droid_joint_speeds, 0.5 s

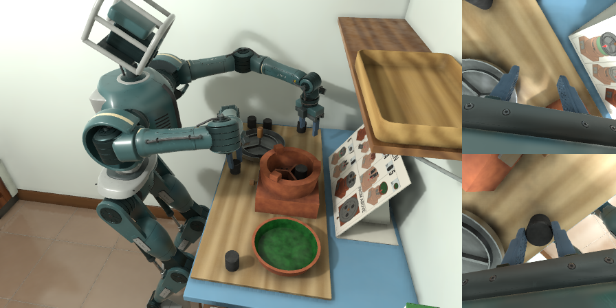R joints 99 -3 -109 101 -90 74 -47, 341 73 70, 10 -6 -99, -50 -87 0, 40. L joints 95 30 -98 63 -91 85 -105, 612 241 143, 10 8 -99, 67 -75 0, 62. Torso joints 385. Base. Camera 509 -900 876, -15 78 -61, 98 17 -2

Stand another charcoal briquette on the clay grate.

[0.28, 0.28, 0.29, -0.06, 0.34, 0.30, -0.31, 0.72, 0.00, 0.00, 0.00, -0.01, 0.00, 0.00, 0.00, 0.43, 0.000, 0.000, 0.000, 0.000]
